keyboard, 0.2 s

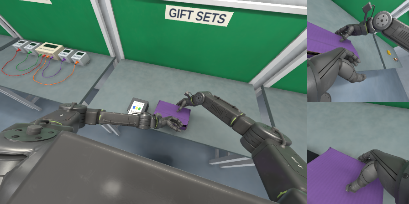R 167 664 377, -63 72 -29, 21 52 83, 81, tips 13 -6 103, 18 88 105, 3 90 105, -11 91 102, -23 88 86. L 141 577 206, 84 20 -50, -37 -45 -81, 34, tips 13 -16 105, 18 -63 105, 4 -62 105, -10 -62 102, -23 -65 91. Base. Head 17 57. Camera 744, 0 84 54, 100 0 0

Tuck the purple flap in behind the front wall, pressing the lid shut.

R> thumb 0 -3 0 L> a1 f16 s2
